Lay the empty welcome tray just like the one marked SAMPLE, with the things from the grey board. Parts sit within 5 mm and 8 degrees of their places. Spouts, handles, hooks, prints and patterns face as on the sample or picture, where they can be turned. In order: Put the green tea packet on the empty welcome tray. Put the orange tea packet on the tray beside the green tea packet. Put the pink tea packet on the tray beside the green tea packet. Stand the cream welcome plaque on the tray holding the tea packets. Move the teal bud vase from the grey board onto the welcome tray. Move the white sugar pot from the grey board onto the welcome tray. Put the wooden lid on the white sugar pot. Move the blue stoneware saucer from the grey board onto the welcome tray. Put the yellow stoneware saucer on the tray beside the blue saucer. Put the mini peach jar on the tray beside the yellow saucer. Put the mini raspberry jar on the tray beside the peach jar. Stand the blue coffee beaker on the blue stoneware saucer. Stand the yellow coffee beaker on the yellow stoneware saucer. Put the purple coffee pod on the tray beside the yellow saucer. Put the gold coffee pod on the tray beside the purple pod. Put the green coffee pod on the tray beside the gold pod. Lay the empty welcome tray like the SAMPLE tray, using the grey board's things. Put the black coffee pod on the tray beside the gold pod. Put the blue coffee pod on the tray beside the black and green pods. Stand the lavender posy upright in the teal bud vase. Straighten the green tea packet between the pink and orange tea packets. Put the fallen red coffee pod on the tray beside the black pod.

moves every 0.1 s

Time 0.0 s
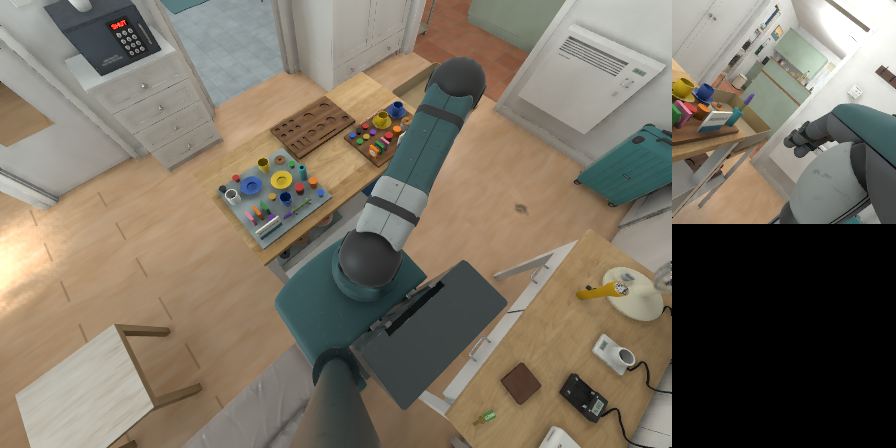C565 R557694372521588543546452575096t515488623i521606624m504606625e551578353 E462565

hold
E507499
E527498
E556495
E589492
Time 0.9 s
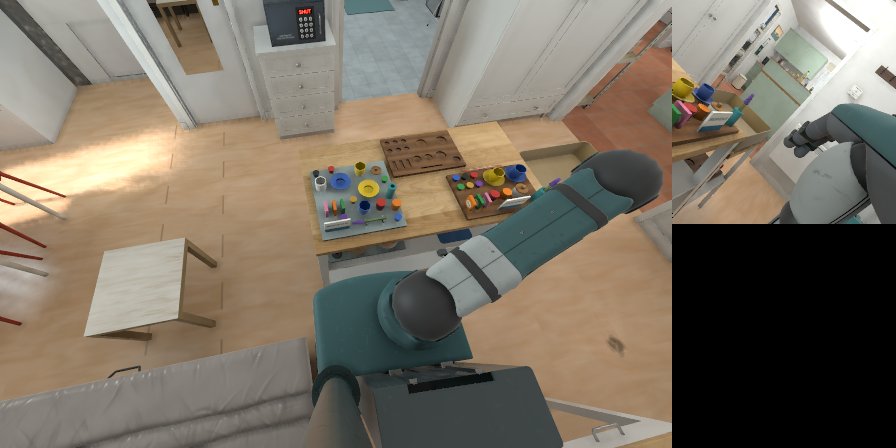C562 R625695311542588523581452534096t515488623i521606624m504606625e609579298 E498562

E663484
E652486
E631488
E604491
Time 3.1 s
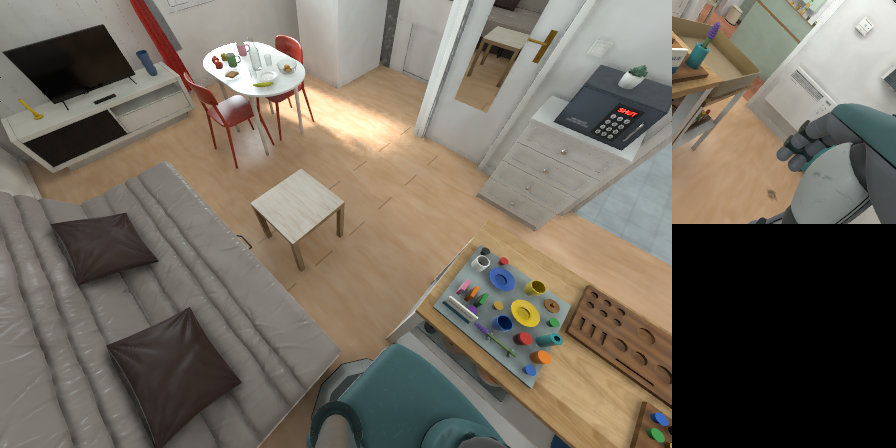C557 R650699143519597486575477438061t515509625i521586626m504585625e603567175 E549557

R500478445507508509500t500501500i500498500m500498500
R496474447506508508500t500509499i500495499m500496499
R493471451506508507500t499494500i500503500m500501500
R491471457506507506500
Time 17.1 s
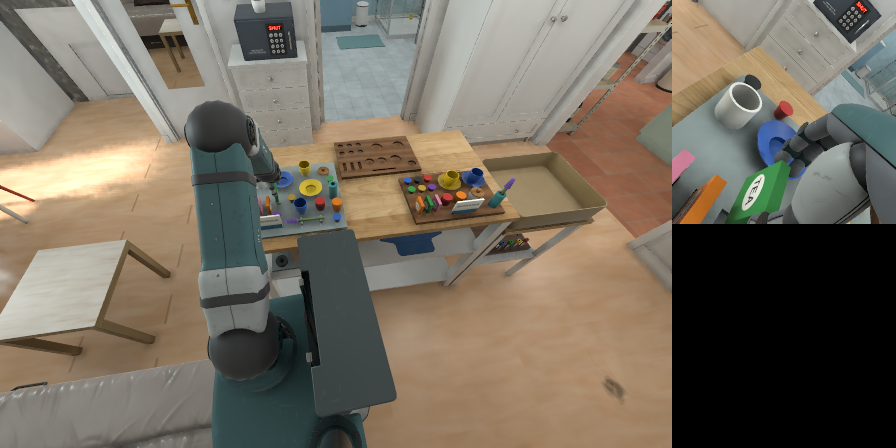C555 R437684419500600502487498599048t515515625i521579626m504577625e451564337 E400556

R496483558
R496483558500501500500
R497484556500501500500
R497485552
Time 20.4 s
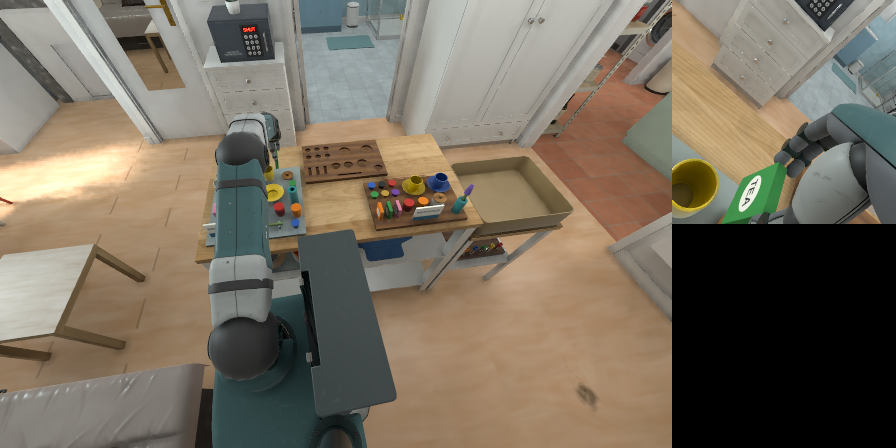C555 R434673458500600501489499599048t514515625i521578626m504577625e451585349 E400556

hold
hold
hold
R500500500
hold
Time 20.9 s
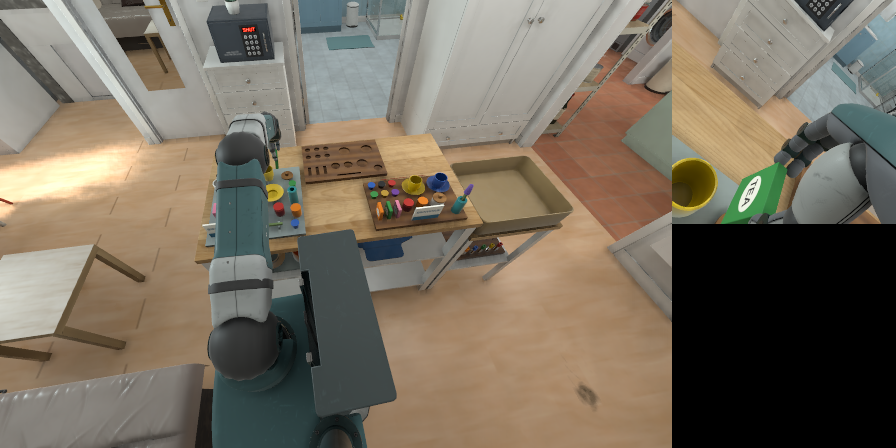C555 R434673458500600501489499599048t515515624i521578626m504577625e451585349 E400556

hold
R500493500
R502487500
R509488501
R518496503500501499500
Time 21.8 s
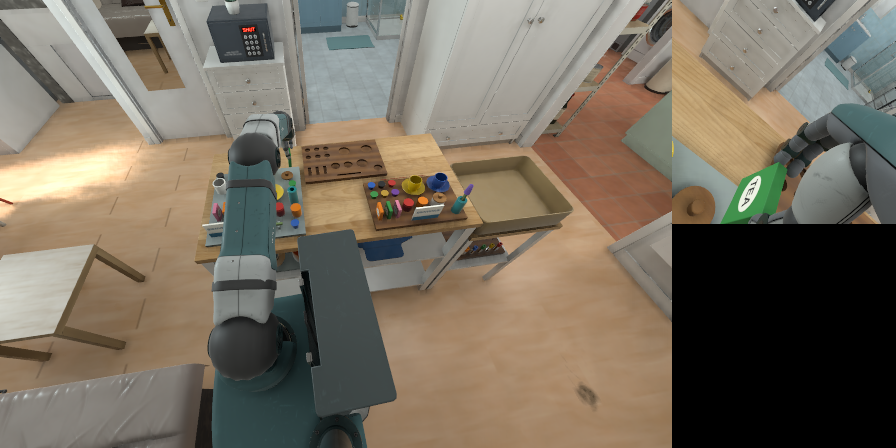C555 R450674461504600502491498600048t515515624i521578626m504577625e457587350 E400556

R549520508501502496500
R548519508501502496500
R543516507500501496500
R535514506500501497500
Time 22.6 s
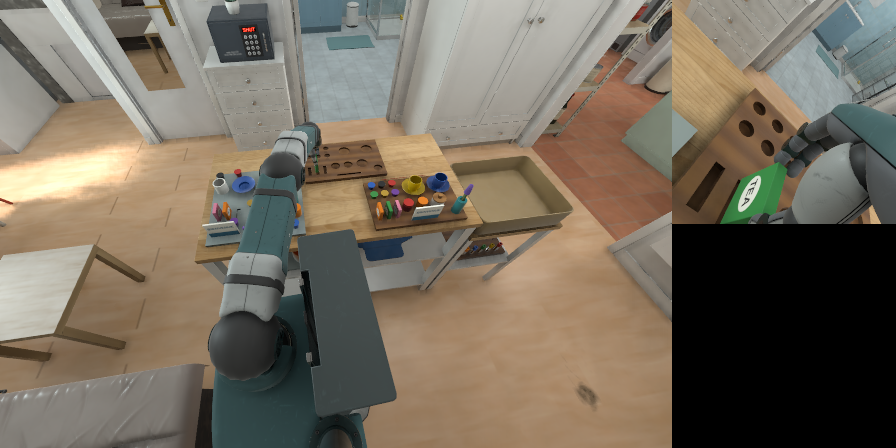C555 R475686465511599502494499600048t515515624i521578626m504577625e467602353 E400556

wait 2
R500500500500500500500
hold
R501501500501500500500
R501503501502500500500
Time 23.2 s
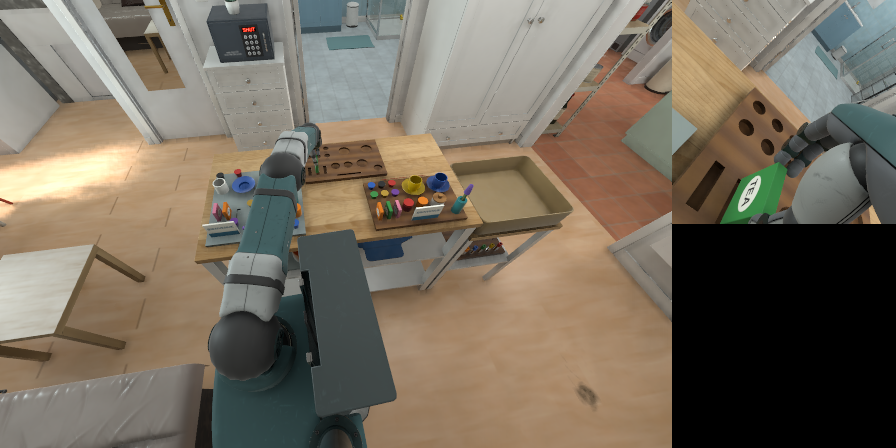C555 R475686465512599503494498600048t515515624i521578626m504577625e467602353 E400556

R501505501502501500500
R500506501502501500500
R500505501502500500500
R500502500502500500500
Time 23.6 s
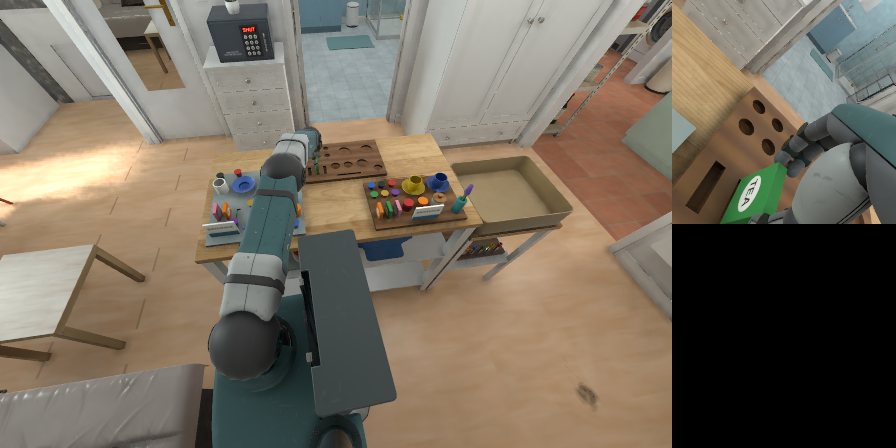C555 R475688465511599506495495600048t515515624i521578626m504577625e467602353 E400556

R500500500
hold
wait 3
R501500500
hold
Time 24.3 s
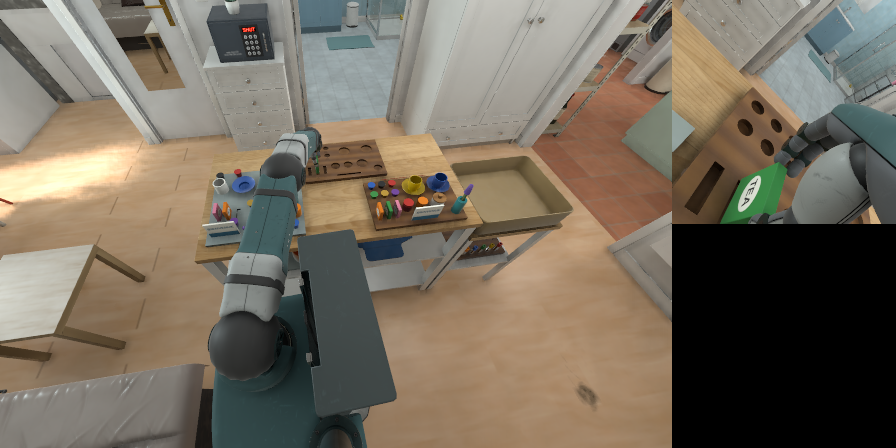C555 R475688466511599506495494600048t515515624i521578626m504577625e467602353 E400556

hold
hold
R500507499
R500514499
R500513499
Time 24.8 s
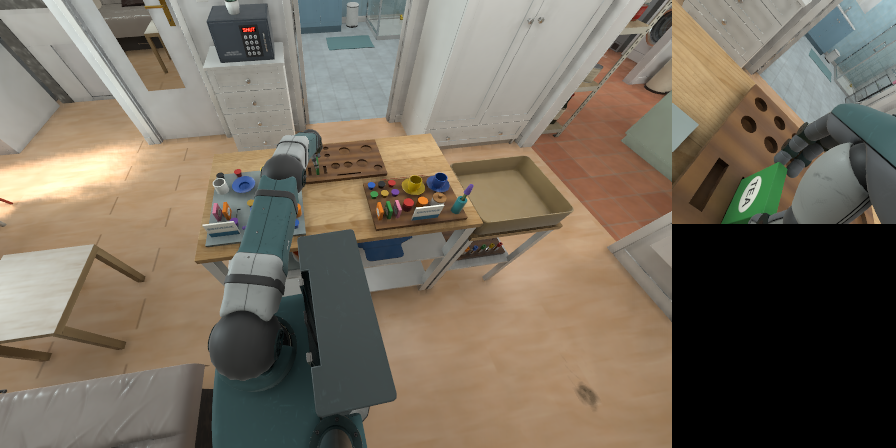C555 R475691465511599506495494600048t515515624i521578626m504577625e467604353 E400556

hold
hold
hold
Rt501502500i500498499
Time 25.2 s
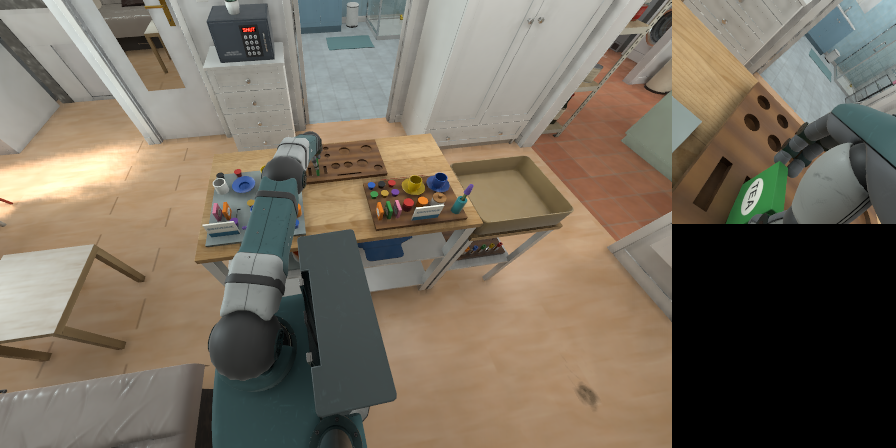C555 R475692465511599506495494600049t515514624i521579626m504577625e467605353 E400556

Rt500501500i500499500
Rt500499500i500501500m500501500
Rt500497500i500503500m500504500
Rt500496500i500503500
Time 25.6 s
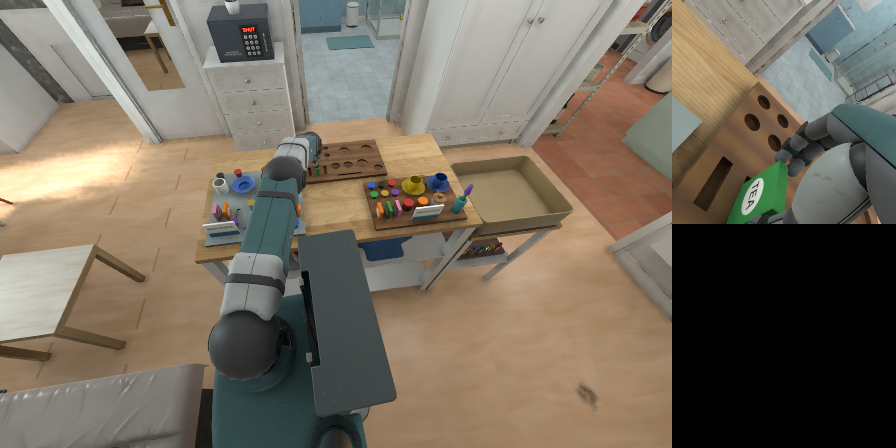C555 R475692465511599506495494600051t515513624i521580626m504578625e467605353 E400556

hold
Rt500499500m500502500
hold
R500498500
R500492500
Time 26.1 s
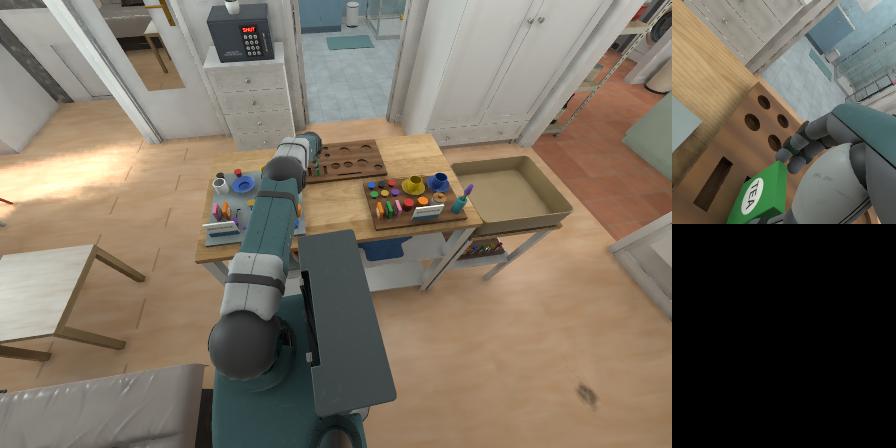C555 R475692465511599506495494600056t514511624i521582626m504582625e467604353 E400556

R499485499
R495481496
R488481491500500501500
R476488483500500503500
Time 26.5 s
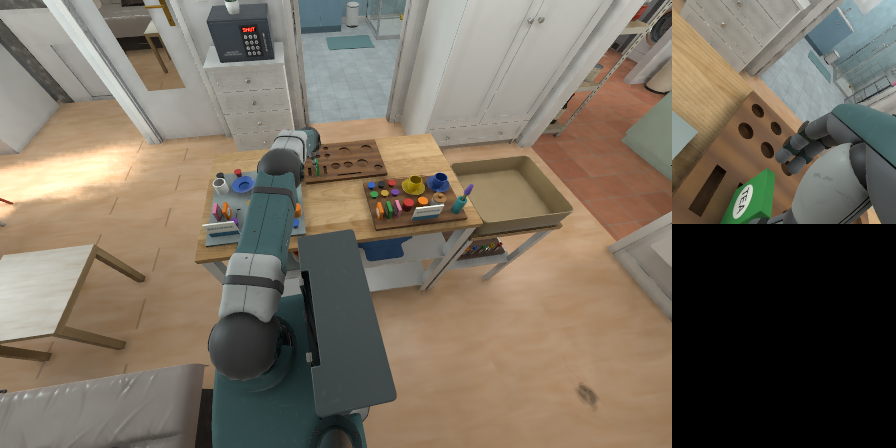C555 R473686464511599507495494600056t515511624i521582626m504582625e466597352 E400556

R464496475500500505500t501499501i500501500m500502501
R457501470499500505500m500502501
R456501468499500506500m500501500
R455501467499500506500
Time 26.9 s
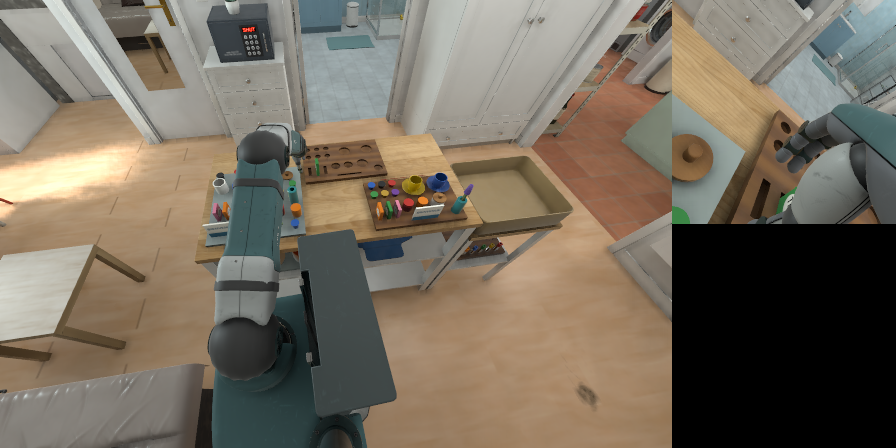C555 R458685452504600507495494600059t515510625i521583626m504584626e460583348 E400556

R454501467500500506500
R453501468499499506500
R453501468499499506500
R454502468499498505500
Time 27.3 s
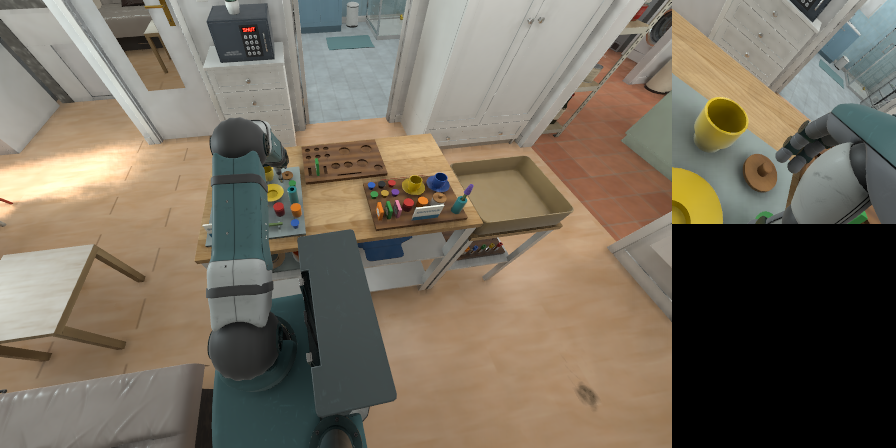C555 R439685439496600506495493600059t515510625i521583626m504583625e452574344 E400556

R454502467499498505500
R453501467498498506500
R453501468498498506500
R453501468498498506500
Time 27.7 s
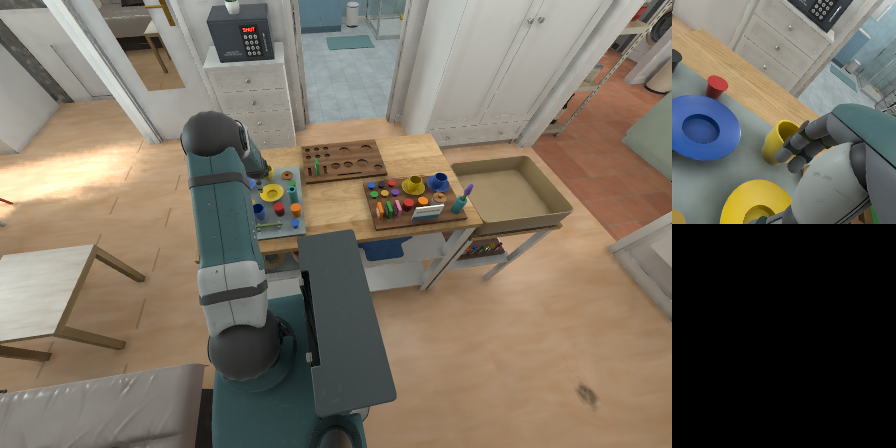C555 R420686426488599505493494600059t515510625i521583626m504583625e444569339 E400556

R453502467498497505500
R453501467498497505500
R453502468498497505500
R455502469498497505500
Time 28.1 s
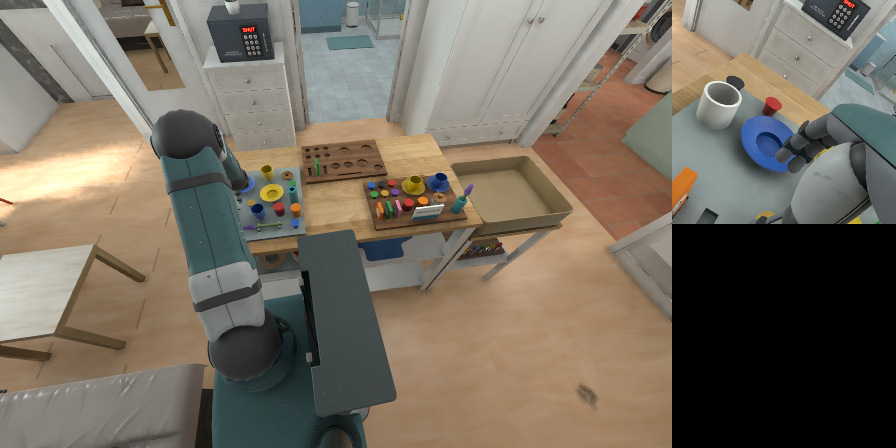C555 R401686413481598502489496599059t515510625i521583626m504583625e436566335 E400556

R459501472498497505500
R468500478498498504500
R478501484
R488500492499499501500
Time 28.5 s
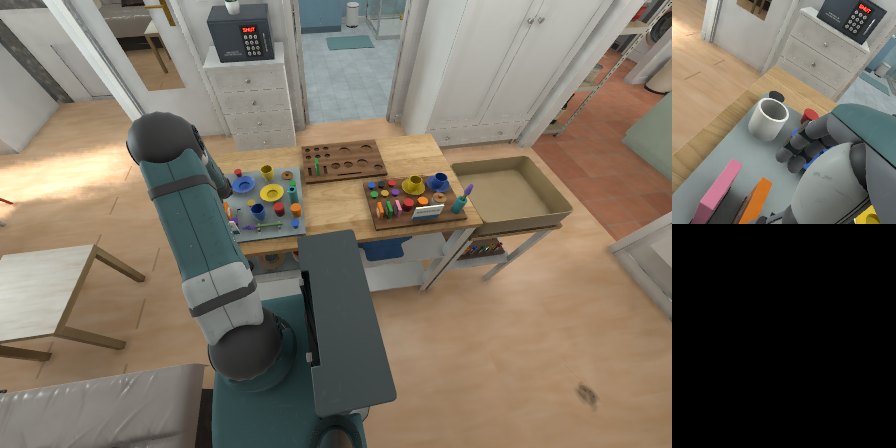C555 R388687404476597499486498599059t515510625i521583626m504583625e430565331 E400556

R495500497
hold
hold
R500504499
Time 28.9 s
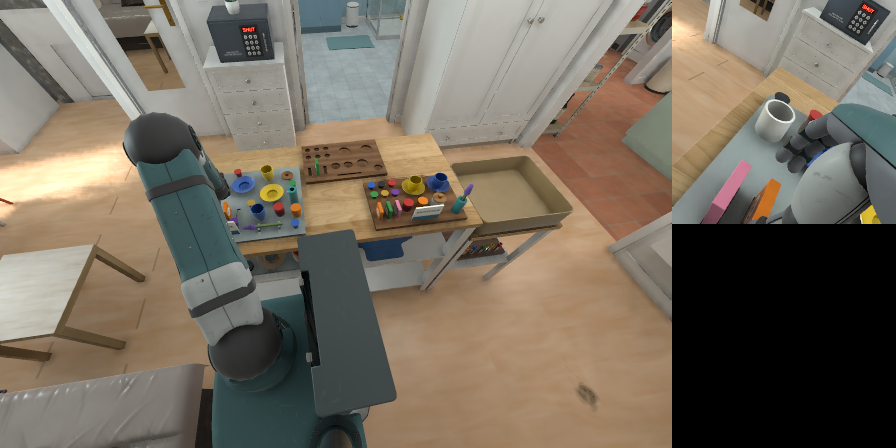C555 R387687403475597498486498599059t515510625i521583626m504583625e429564331 E400556

R501509498
R502514498
R501516499
R501515500
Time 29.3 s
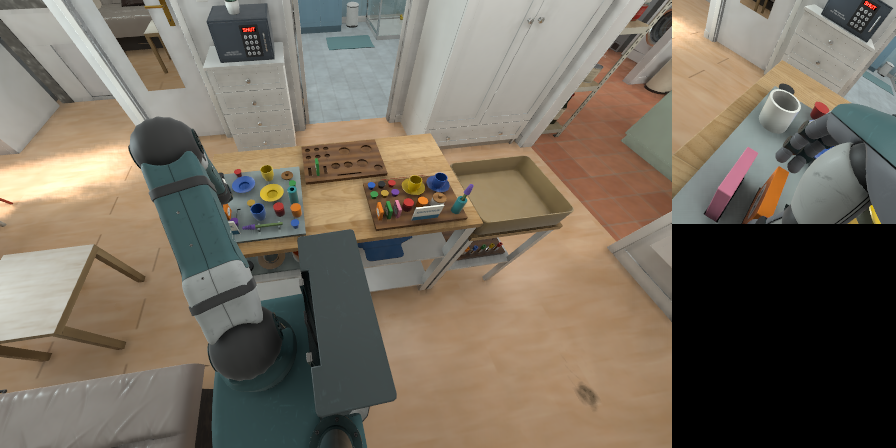C555 R388693402476597498486498599059t515510625i521583626m504583625e429568333 E400556

R500512500
R500506500
hold
R500500500
Rt500504500i500495500m500495500
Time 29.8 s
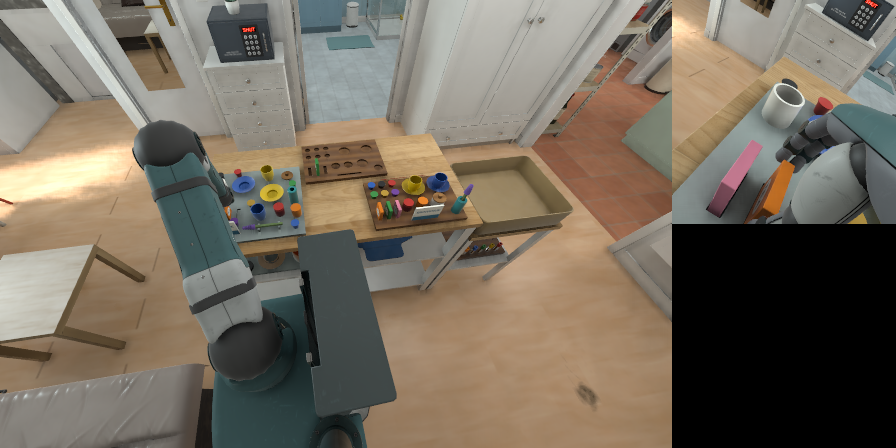C555 R387695403475597498486498599058t515510625i521583626m504583625e428570334 E400556

hold
Ri500495500m500495500
Rt500504500i500495500m500495500
Rt500504500i500495500m500495500
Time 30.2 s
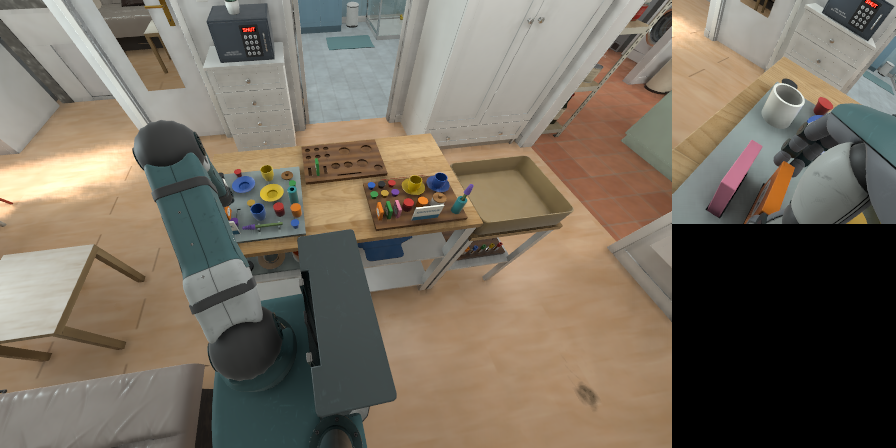C555 R388695403475597498486498599049t515513625i521577626m504578626e428570334 E400556

Rt500500499i500499500m500499500
Rt500502499i500499499
hold
hold
hold
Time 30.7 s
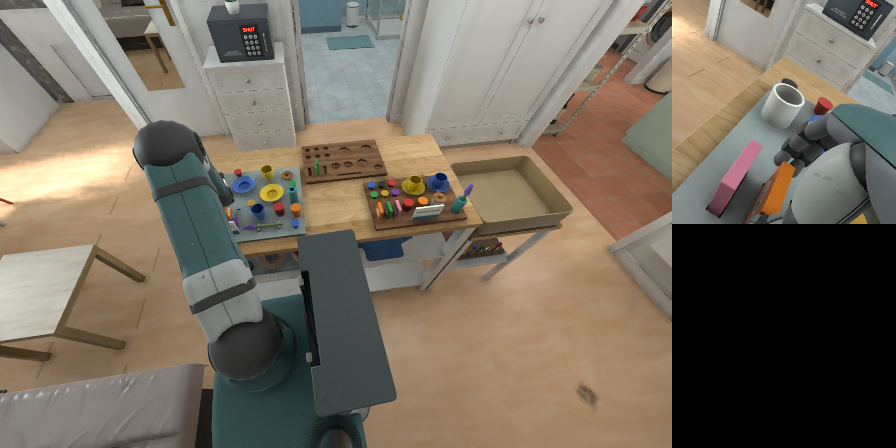C555 R388695403475597498486498599049t515513624i522577625m504578626e428570334 E400556

R500492500
R500482501
R497469506
R493460513
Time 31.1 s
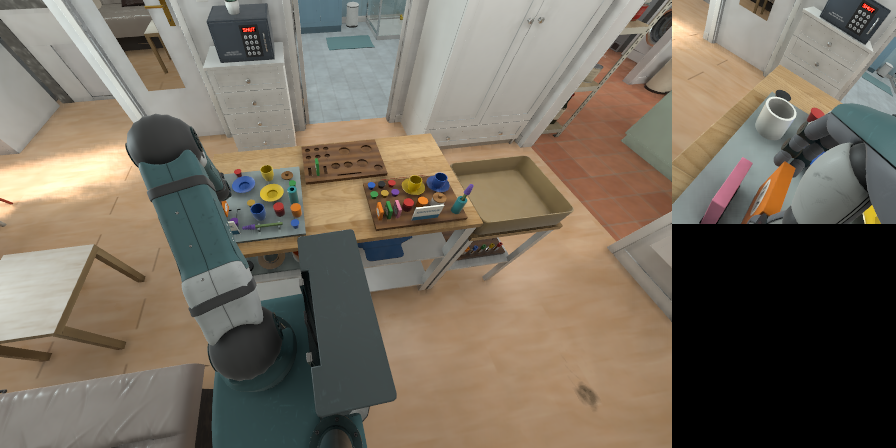C555 R387688403475597499486498599049t515513624i522577625m504578626e429566332 E400556

R486462527
R480471539
R475481548
R473487551
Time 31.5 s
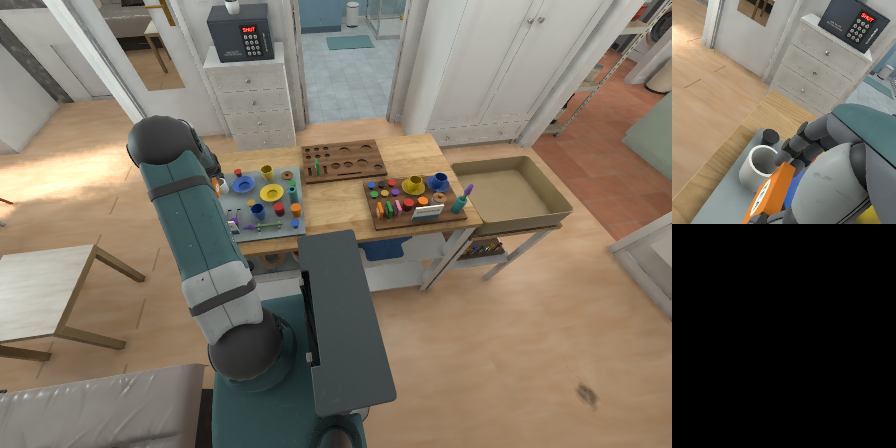C555 R379675420476597498486499599049t515513624i522577625m504578626e429567332 E400556

R474490551501500500500
R475490550
R476491548
R478493543
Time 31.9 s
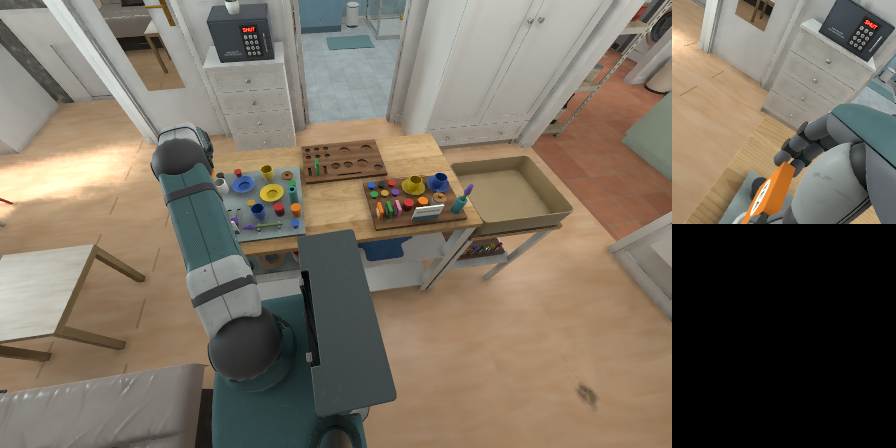C555 R370672438476597498485499599049t515513624i522577625m504578626e425583340 E400556

R485501530
R492507516502500500500
R497507506
R499503502501500500500
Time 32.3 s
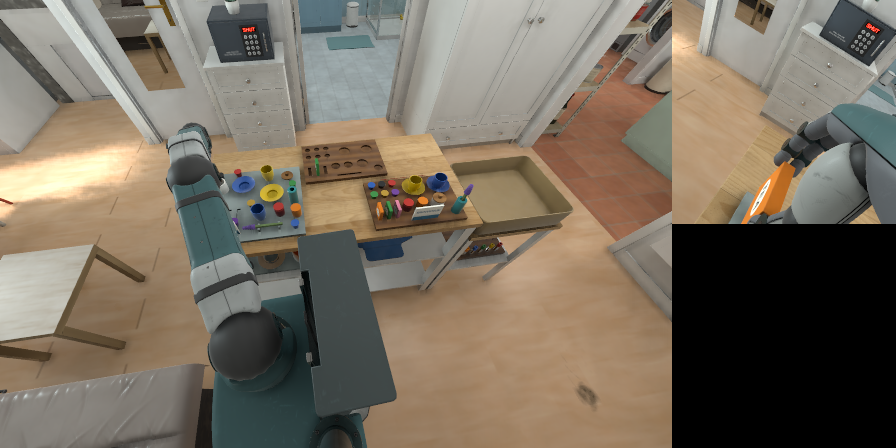C555 R365673447476597499485497599049t515513624i522577625m504578626e423596344 E400556

hold
hold
hold
B495500500
B485500500
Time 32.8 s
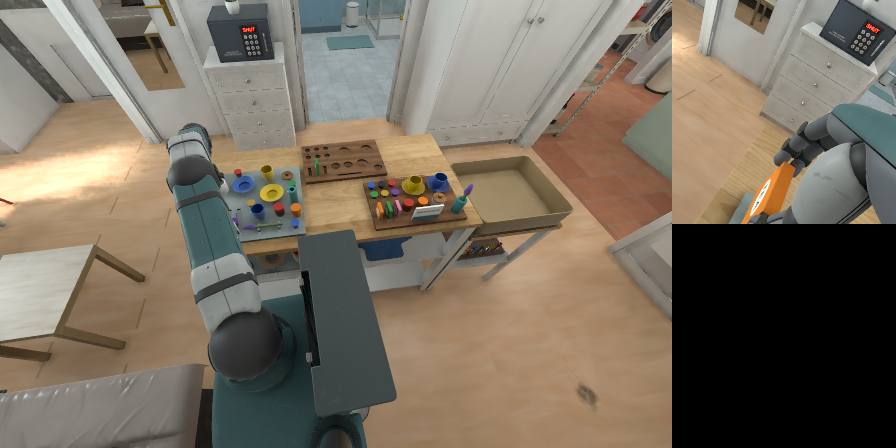C555 R365673447476597499485497599049t515513624i522577625m504578626e423596344 E400556

B473500500
B462500500
B452500500
B444500500
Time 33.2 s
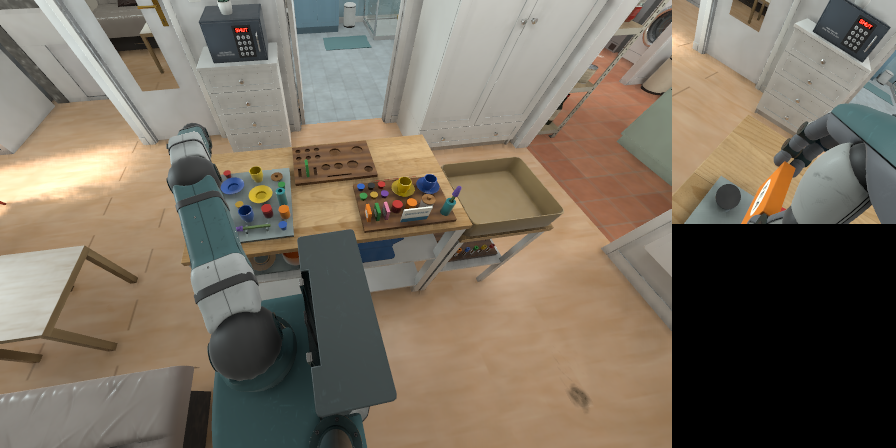C555 R366673447476597499485497599049t515513624i522577625m504578626e424596344 E400556

B438500500
B433500500
B429500501
B428500501
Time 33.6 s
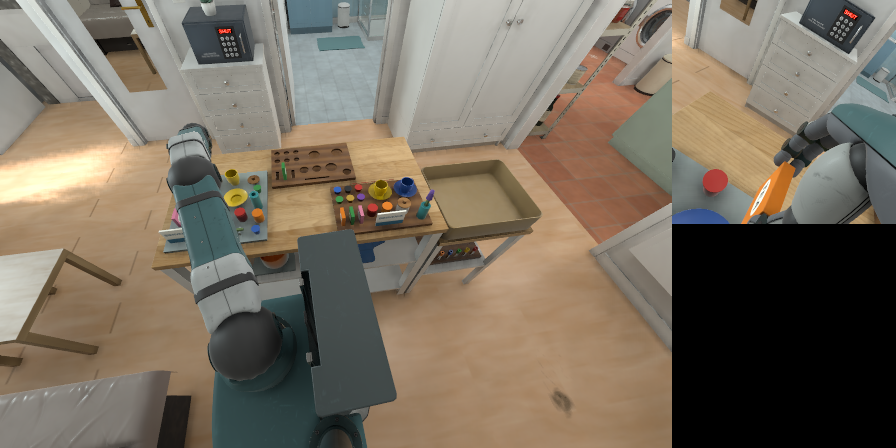C555 R365673447476597499485497599049t515513624i522577625m504578626e423596344 E400556

B429500500
B432500500
R499500500500500500500 B437500500
B443500500
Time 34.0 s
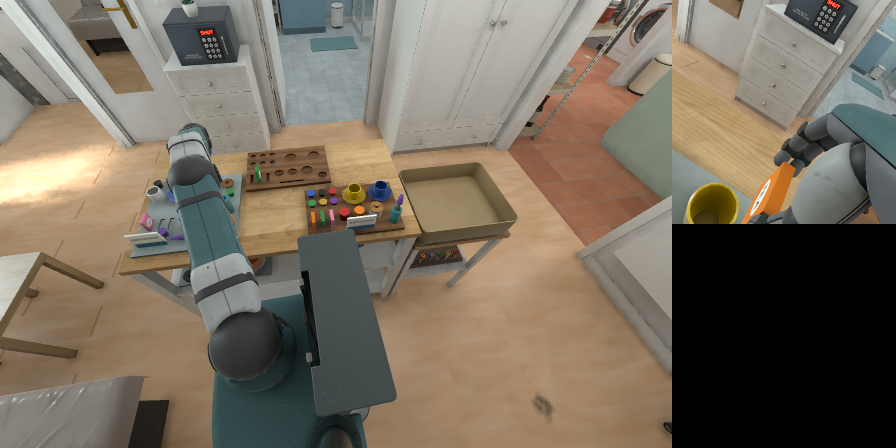C555 R365673447475597499485497599049t515513624i522577625m504578626e422596344 E400556

B451500500
B460500500
B470500500
B481500500
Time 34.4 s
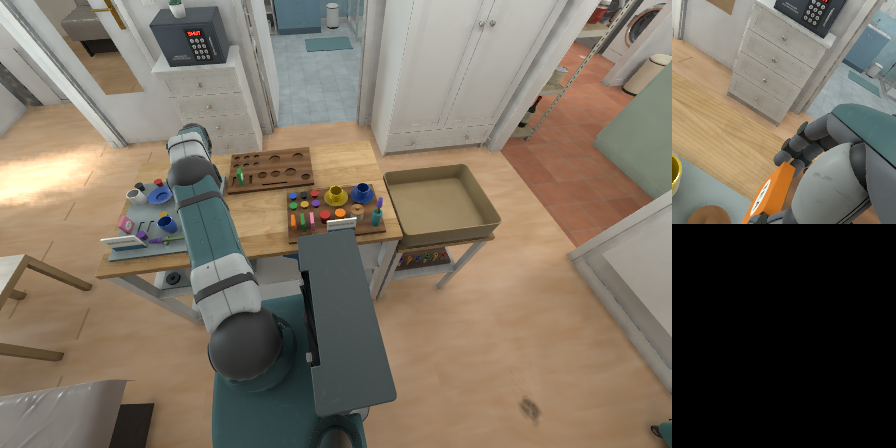C555 R365673447475597499485497599049t515513624i522577625m504578626e422596344 E400556

hold
hold
hold
hold
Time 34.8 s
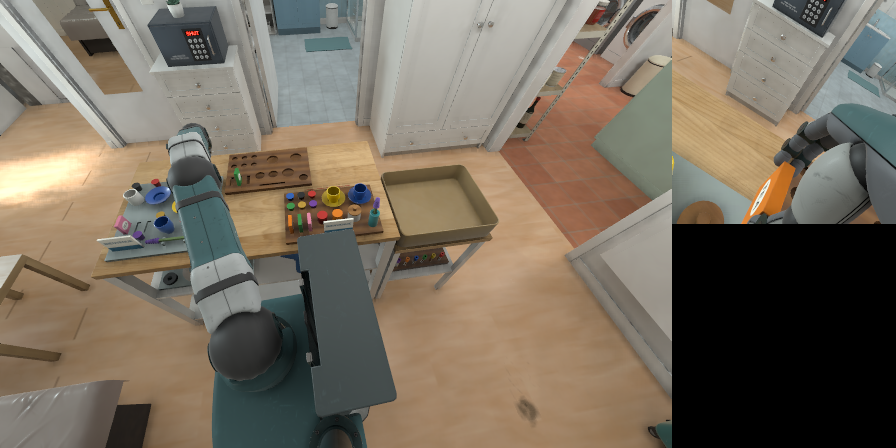C555 R365673447476597499485497599049t515513624i522577625m504578626e423596344 E400556

hold
hold
hold
R500493500
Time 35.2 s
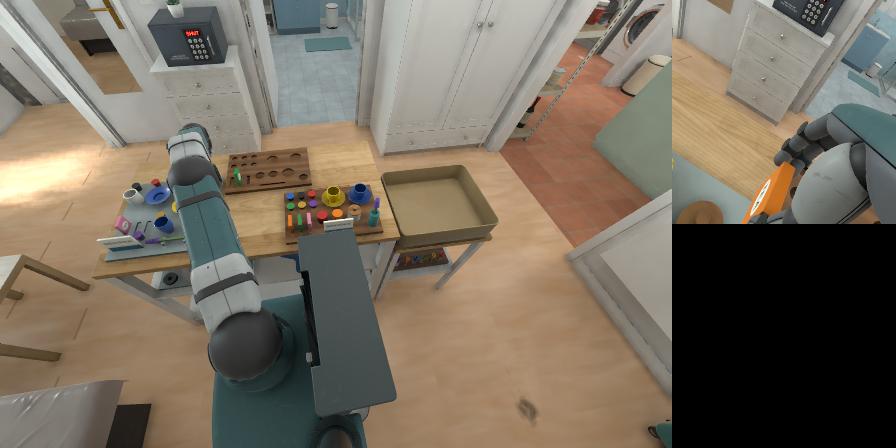C555 R365673447476597499485497599049t515513624i522577625m504578626e423596344 E400556

R502488500
R507490501500500499500
R514498503500500498500
R523511505499500497500
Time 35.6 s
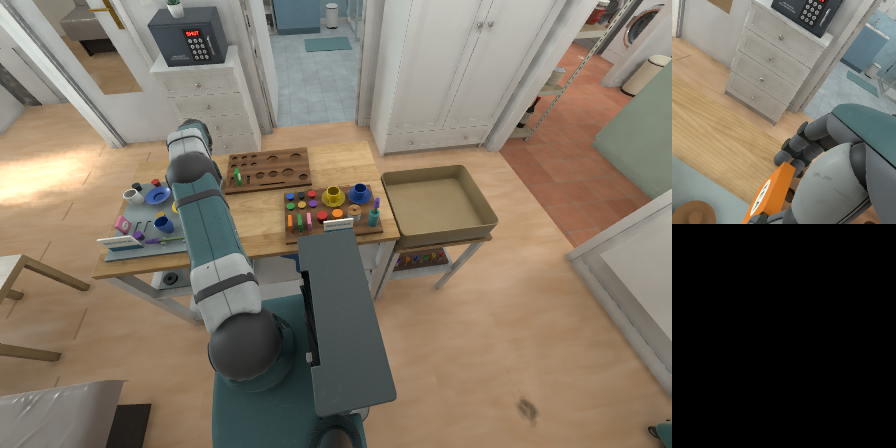C555 R368670447477597499485498599049t515513624i522577625m504578626e424594344 E400556

R528523506499500496500
R525534505
R518538503500500498500
R510533501
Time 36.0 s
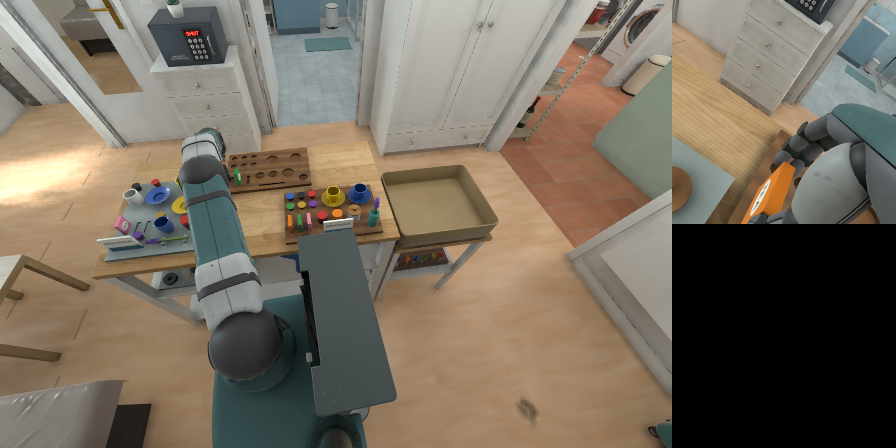C555 R377682449481598498485499599049t515513624i522577625m504578626e427599346 E400556

R504522501
R501510501
R500504500
hold
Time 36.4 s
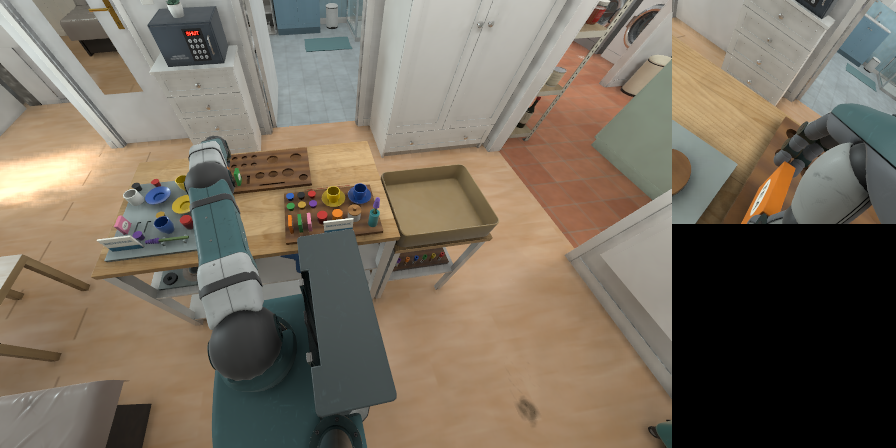C555 R378688449481598498485499599049t515513624i522577625m504578626e427603347 E400556

hold
R502504499
R504508498501501500500
R504507499
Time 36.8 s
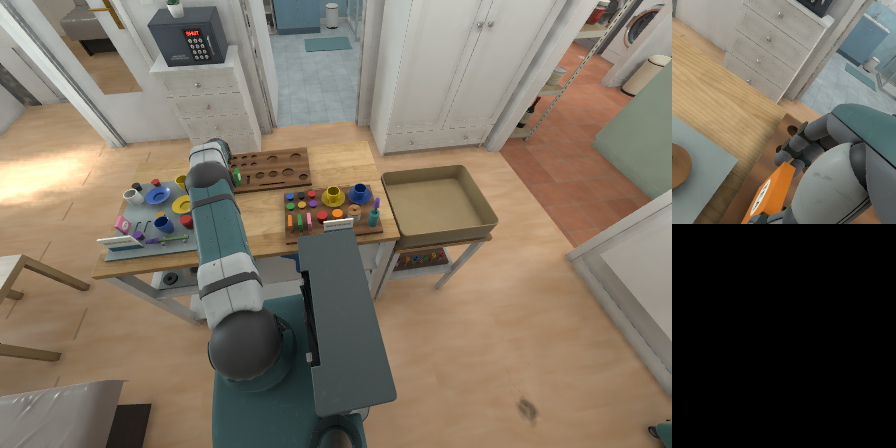C555 R379690449481598499485499599049t515513624i522577625m504578626e427603347 E400556

hold
R500500500500500500500
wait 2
R501499499
R501498500
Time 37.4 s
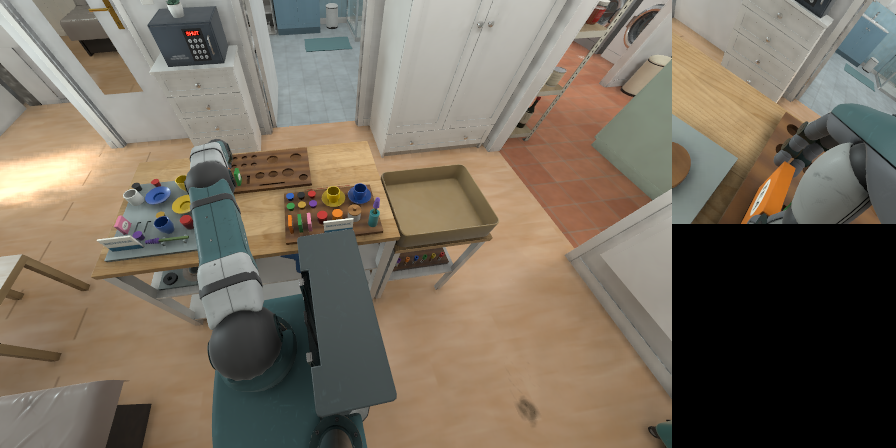C555 R380690449481598499486498599049t515513624i522577625m504578626e428603347 E400556

hold
hold
hold
R500508500
R501515501499500500500
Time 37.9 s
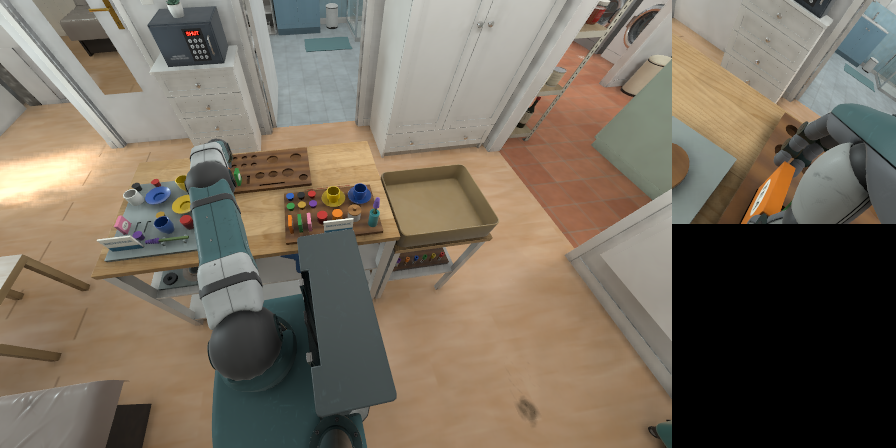C555 R380691449481598499486498599049t515513624i522577625m504578626e428603347 E400556

R501514501
R501505501500500500500
R500500500
R500500500
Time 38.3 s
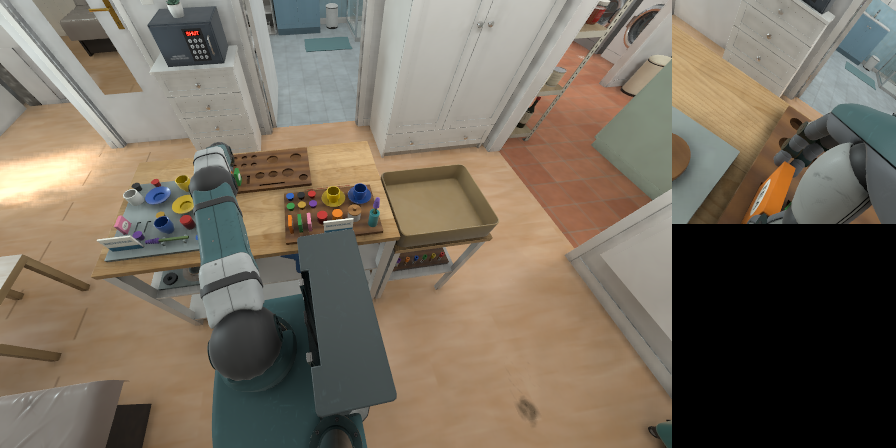C555 R380694449481598498486499599049t515513624i522577625m504578626e428607348 E400556

hold
Rt500501500
Ri500499500
Rt500499500i500501500m500501500
Rt500497500i500504500m500504500
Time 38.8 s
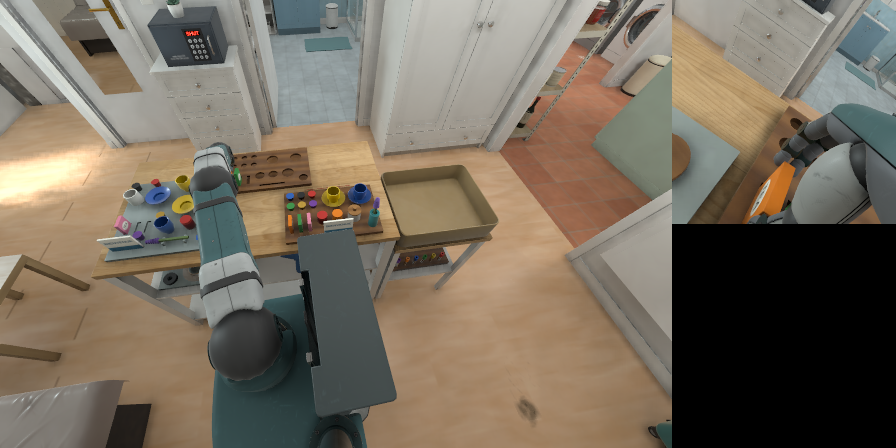C555 R380694449481598498486499599051t515512624i522578625m504578626e428607348 E400556

Rt500497500
Rm500504500
Rt500499500i500502500
Rt500501500
R500498500t500501500
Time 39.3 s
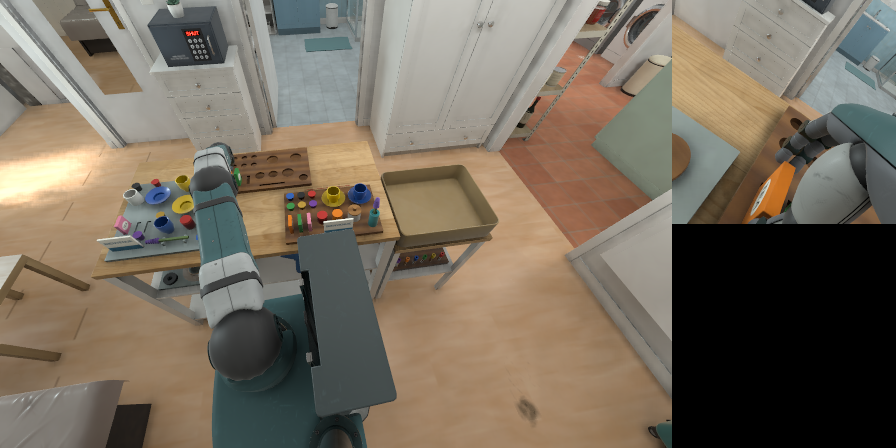C555 R380694449481598498486499599057t515511624i522582625m504583626e428607348 E400556

R500492500
R500485499
R501476495
R501470488
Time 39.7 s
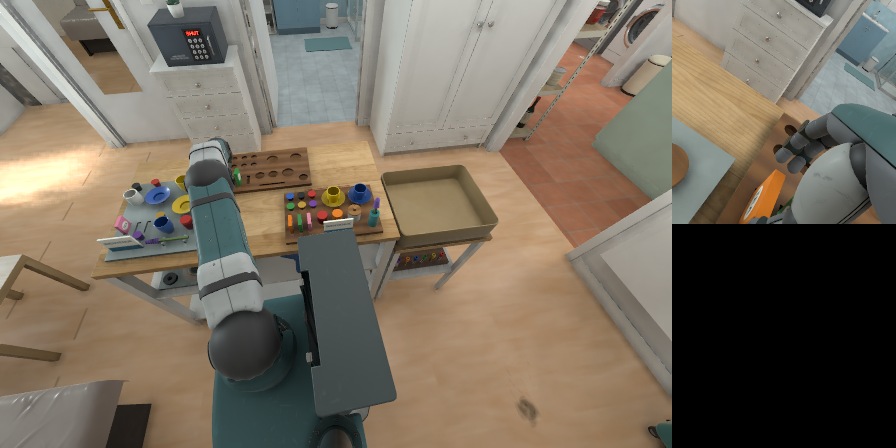C555 R380687448481598499486499599056t515511624i522582625m504583626e428601347 E400556

R503474473500500501500
R504484458500500502500t500499501i499502501m500501500
R505491449
R505494446499500502500t500499500
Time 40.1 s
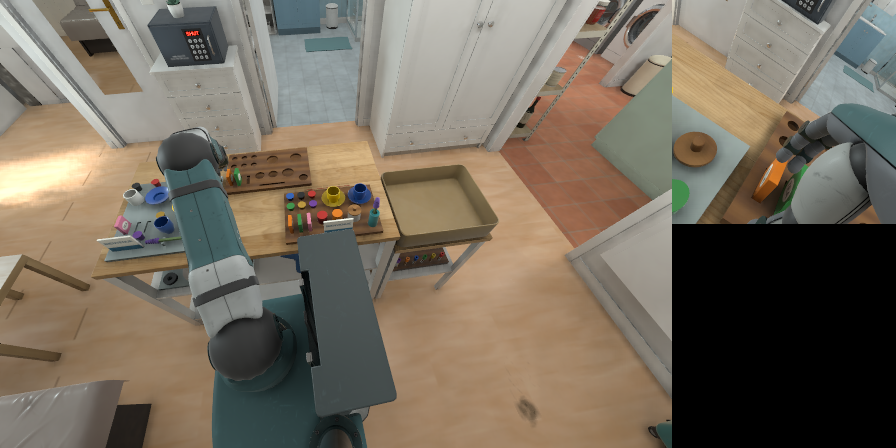C555 R382681431479598499486498599059t515510625i521584626m504584626e429580341 E400556

R505495446499500502500
R505495446499499502500
R504494448
R504495453499499502500
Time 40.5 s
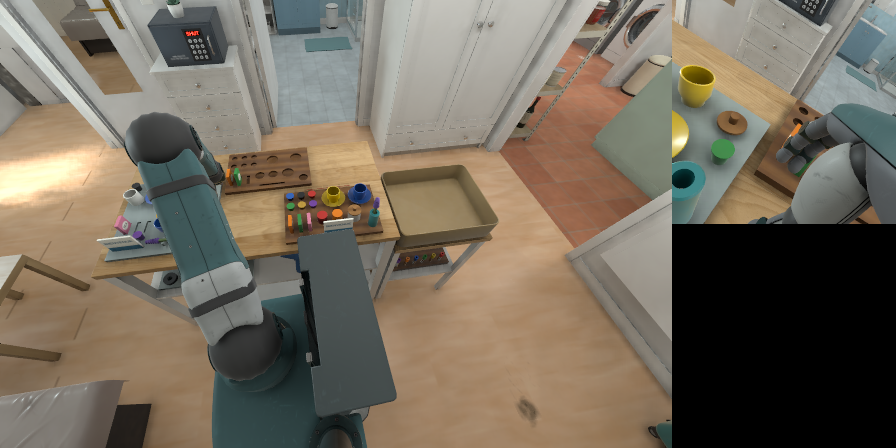C555 R384678410476597499485497599059t515510624i521584626m504584626e430565331 E400556

R503496464
R501498475
R500499487
R499500496
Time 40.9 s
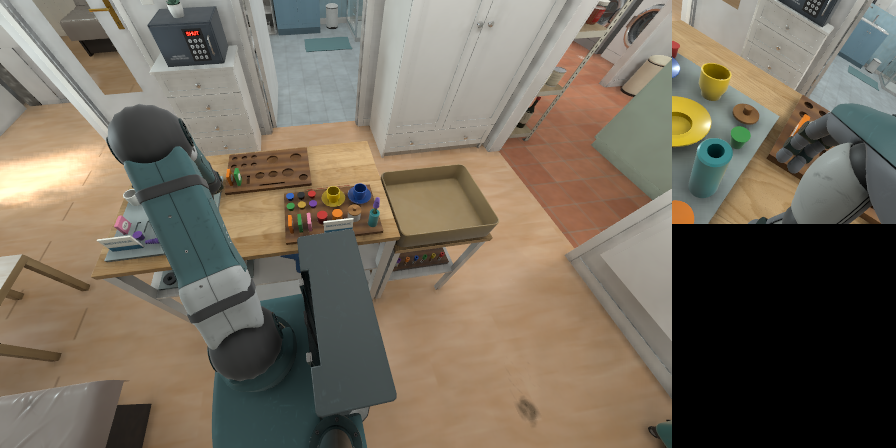C555 R385678401475597498485498599059t515510624i521584626m504584626e430559326 E400556

hold
hold
hold
B505500500
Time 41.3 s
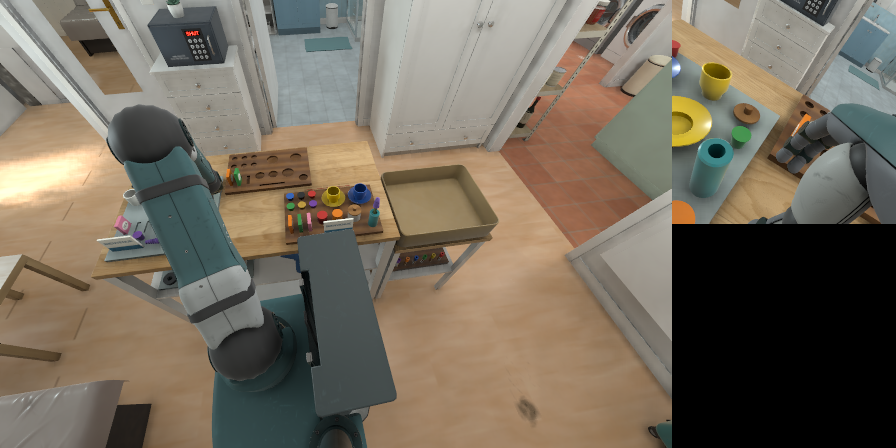C555 R384678401475597498485498599059t515510624i521584626m504584626e430559326 E400556

B515500500
B526500500
B537500500
B546500500
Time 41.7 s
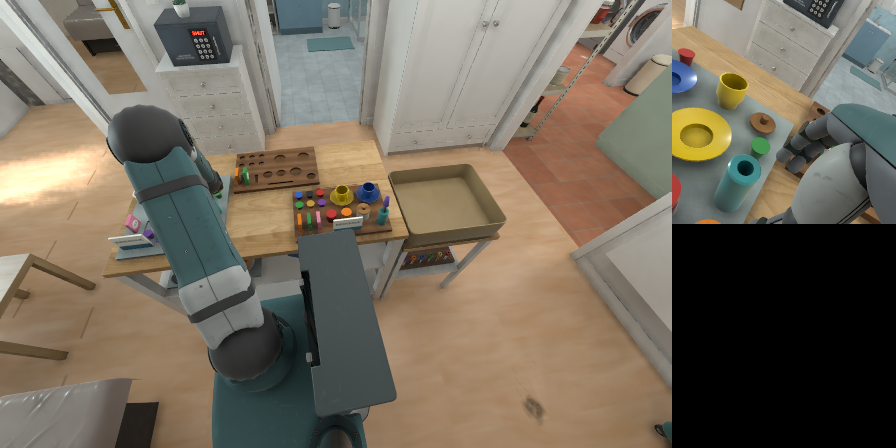C555 R384678401475597498485498599059t515510624i521584626m504584626e432559327 E400556

B554500500
B561500500
B566500500
B570500500
